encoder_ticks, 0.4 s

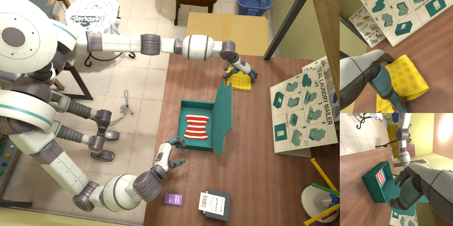R joints 60 30 1 111 82 -83 -83, 743 -221 951, 68 28 -68, -20 96 19, 50, tips 22 23 153, 30 93 155, 5 93 155. L joints 97 24 -40 39 46 -55 0, 1064 352 766, 2 -1 -100, -100 6 -2, 119, tips 21 34 140, 29 -145 144, 6 -150 143. Torso joints 352. Base. Camera 750 -447 1881, -8 41 -91, 99 12 -3
2726,2394,2055,3316,2977,1104,1098,50,22,23,153,30,93,155,5,93,155,3154,2317,1589,2489,2573,1424,2046,119,21,34,140,29,-145,144,6,-150,143,352,0,0,2048

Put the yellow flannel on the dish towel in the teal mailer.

2726,2393,2055,3316,2976,1104,1098,50,22,23,153,30,93,155,6,94,155,3156,2317,1590,2490,2572,1419,2047,119,21,24,147,29,-128,155,6,-129,155,352,0,0,2048
